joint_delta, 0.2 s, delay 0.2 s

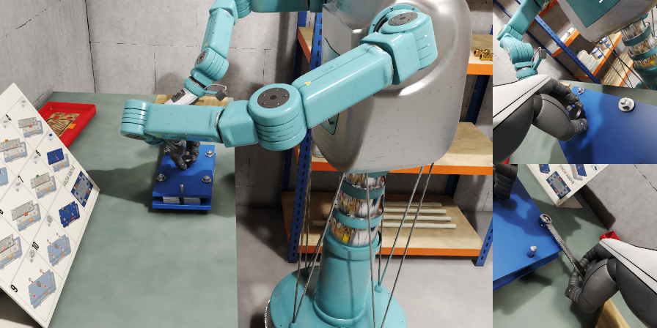R joints 92 24 -115 99 39 -54 86, 519 -58 40, 0 0 -100, 96 27 0, 0, tips 17 40 106, 19 50 107, 7 45 63. L joints 73 27 -75 55 123 -86 -99, 488 123 71, -13 -23 -97, 48 84 -26, 19, tips 17 -32 123, 24 -66 126, 5 -67 125. Torso joints 315. Base. Camera 472 1142 635, -11 -87 -49, -99 10 5

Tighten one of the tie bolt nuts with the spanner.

R474474528542484354629501t500501499i500499499m500499504 L489476497456496500475485t503465483i496522492m500521491 T499 B500500500
